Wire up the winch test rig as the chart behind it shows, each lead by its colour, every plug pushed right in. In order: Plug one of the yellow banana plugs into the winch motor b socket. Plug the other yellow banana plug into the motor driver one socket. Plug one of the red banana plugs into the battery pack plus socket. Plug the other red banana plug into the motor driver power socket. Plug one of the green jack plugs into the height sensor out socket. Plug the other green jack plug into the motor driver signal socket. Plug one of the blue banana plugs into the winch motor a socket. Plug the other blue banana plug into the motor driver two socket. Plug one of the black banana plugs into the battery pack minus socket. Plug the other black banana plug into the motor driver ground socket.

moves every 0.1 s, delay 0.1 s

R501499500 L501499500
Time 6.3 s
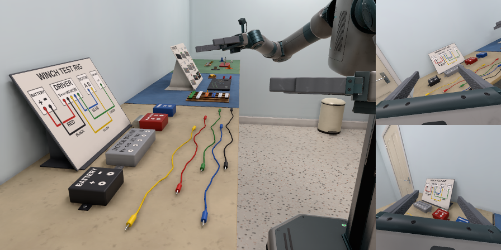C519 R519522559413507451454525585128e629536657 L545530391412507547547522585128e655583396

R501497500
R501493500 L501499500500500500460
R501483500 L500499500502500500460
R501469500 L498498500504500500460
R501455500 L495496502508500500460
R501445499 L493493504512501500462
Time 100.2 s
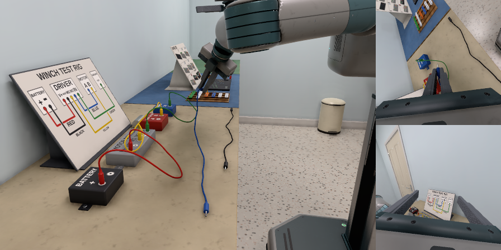C519 R519482559413507451454525585128e616509661 L513559524467575557566562456011e533501401

L450495496462515546500e479474553
L451496495455514541500e479467565
L452496494451512536500e481461572
L455495493449510529500e485458574
L460497493451508522500e490463571
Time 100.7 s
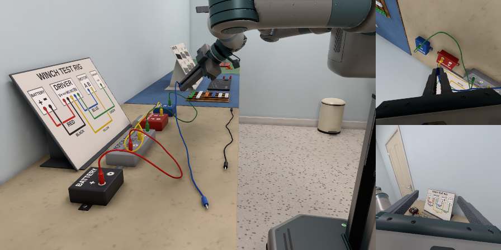C519 R519482559413507451454525585128e616509661 L491558523430566528509547412011e524487427

L468504493459506514500e495474562
L476512494469503508500
L485525495481502503500
L492535496490501500500
L496543497e498528513
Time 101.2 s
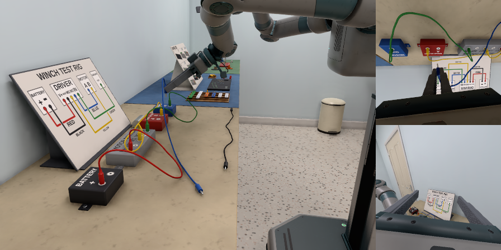C519 R519482560413507451454525585128e615509661 L480562521421561503497502400011e523483444

Re499502499 L497544498498500499500e499530511
L493538499e500525510
L489530500
L485517499
L486509499
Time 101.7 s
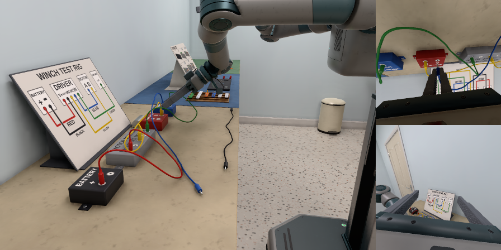C519 R519482560413507451454525585128e616509661 L476578521421562501498499400011e522492448

L490503499
L494501499
hold
hold
hold
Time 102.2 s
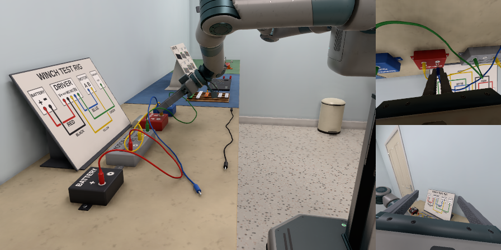C519 R519482559413507451454525585128e616509661 L473579521421562502497499400011e522493447

hold
hold
hold
hold
L501499498
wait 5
L501499499500500501500
hold
L501499498501500502500
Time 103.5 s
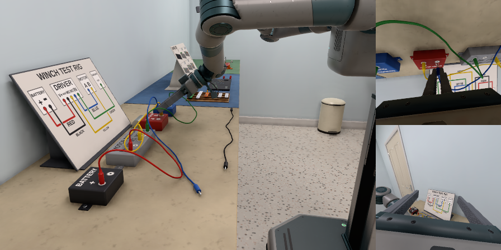C519 R519482559413507451454525585128e616509661 L473580520421561502497499400011e522493447

L501499498501500503500
L501502498
L501505498500500502500
L501509498
L501513499500500501500e501511506
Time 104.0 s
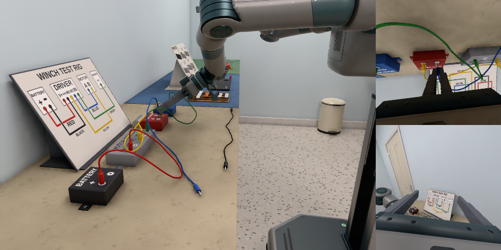C519 R519482559413507451454525585128e616509661 L473581520419559502497500400011e523496447

L501515499e501512507
L501517499e501513505
L501519498e501515504
L501517498e501513502
L501517498e501511503
